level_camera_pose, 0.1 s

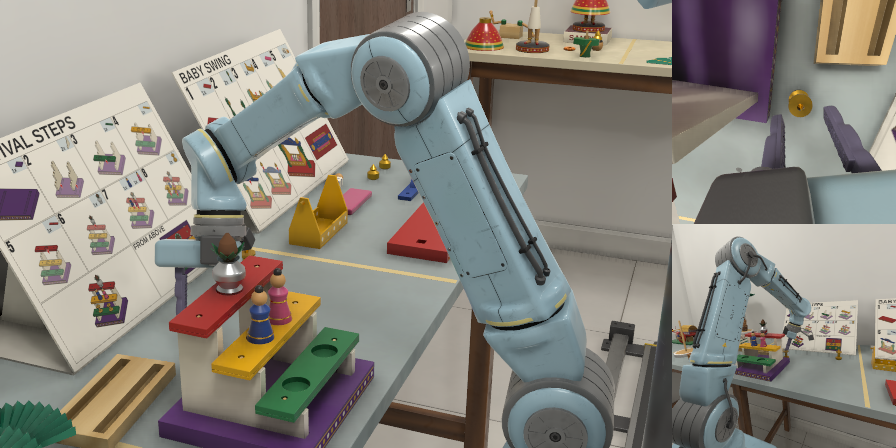R -151 551 1084, -2 94 -35, -100 0 4, 40. Camera 617, 0 37 93, 100 0 0
R462638521498594465400500504040

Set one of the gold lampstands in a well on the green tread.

R462639520499594466400500503040
